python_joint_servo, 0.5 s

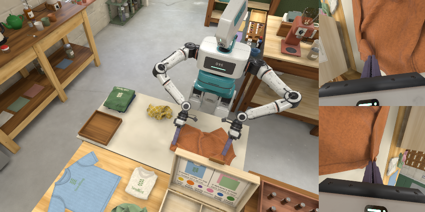R joints 90 25 -115 93 -145 58 6, 647 -114 836, 73 -1 -68, 68 0 73, 3. L joints 90 49 -111 109 -143 51 -6, 595 206 848, 68 -8 -73, -73 -1 -68, 3. Torso joints 326. Base. Camera 1304 68 2018, -59 -26 -76, -40 91 0
right.servo_j([1.564, 0.437, -2.008, 1.618, -2.537, 1.011, 0.100])
right.gripper.move(0.003)
left.servo_j([1.563, 0.858, -1.939, 1.901, -2.499, 0.895, -0.111])
left.gripper.move(0.003)
torso.move(0.326)
base.move(0.000, 0.000, 0.000)

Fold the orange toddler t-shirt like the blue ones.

right.servo_j([1.538, 0.451, -2.013, 1.654, -2.616, 1.030, 0.155])
right.gripper.move(0.004)
left.servo_j([1.517, 0.868, -1.942, 1.930, -2.587, 0.908, -0.057])
left.gripper.move(0.004)
